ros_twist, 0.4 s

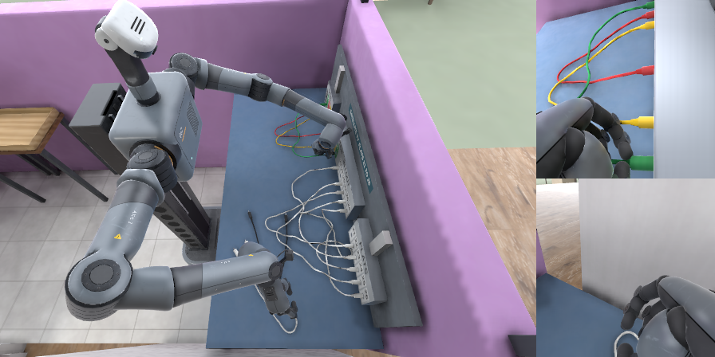R 443 -483 143, 40 11 -91, 9 -99 -8, 6, tips 17 31 108, 25 62 109, 6 44 75, -13 40 66. L 647 133 61, 34 -13 -93, 49 -82 29, 0, tips 14 -36 108, 24 -51 110, 6 -44 69, -13 -41 61. Base. Camera 403 -569 984, -3 53 -85, 100 -1 -4

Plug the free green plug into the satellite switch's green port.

right_twist: {linear: {x: 0.000, y: 0.000, z: 0.000}, angular: {x: 0.00, y: 0.00, z: 0.00}}
right_gripper: {position: 0.006}
right_thumb: {thumb_x: 0.000, thumb_y: 0.000, thumb_z: 0.000}
right_index: {index_x: 0.000, index_y: 0.000, index_z: 0.000}
right_middle: {middle_x: 0.000, middle_y: 0.000, middle_z: 0.000}
right_ring: {ring_x: 0.000, ring_y: 0.000, ring_z: 0.000}
left_twist: {linear: {x: 0.007, y: 0.000, z: 0.014}, angular: {x: -0.07, y: -0.11, z: -0.04}}
left_gripper: {position: 0.000}
left_thumb: {thumb_x: 0.002, thumb_y: -0.006, thumb_z: -0.003}
left_index: {index_x: -0.002, index_y: 0.003, index_z: -0.004}
left_middle: {middle_x: 0.000, middle_y: 0.000, middle_z: 0.000}
left_ring: {ring_x: 0.000, ring_y: 0.000, ring_z: 0.000}
cmd_vel: {linear: {x: 0.000, y: 0.000}, angular: {z: 0.002}}
